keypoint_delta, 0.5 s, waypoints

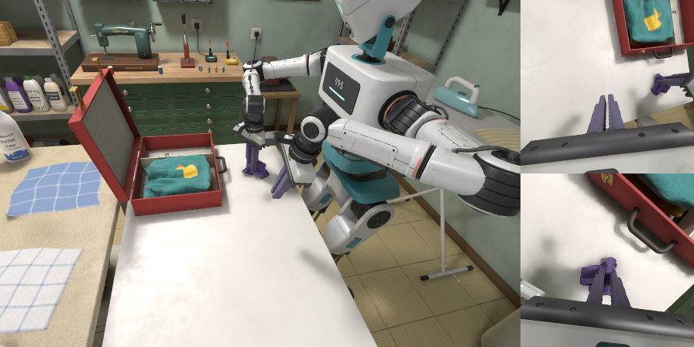R 11 653 845, 0 100 0, -66 0 75, 13. L 82 511 550, -23 95 21, -18 -26 95, 7. Base. Camera 681, 4 63 78, 100 -7 0

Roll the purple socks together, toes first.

R494504506510500489490500511 L500500500500499505502502497 B500500500
